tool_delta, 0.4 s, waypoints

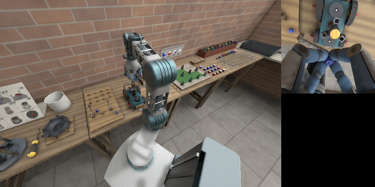R -53 425 550, 0 100 0, 99 0 -12, 11, tips 0 -14 155, 15 0 156, 0 16 156, -15 0 155. Base. Head -54 46. Camera 1560, 0 72 69, 100 0 0

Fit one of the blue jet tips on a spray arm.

R533577484500500528489t500530478i455500460m500454459r545500460 B500500500
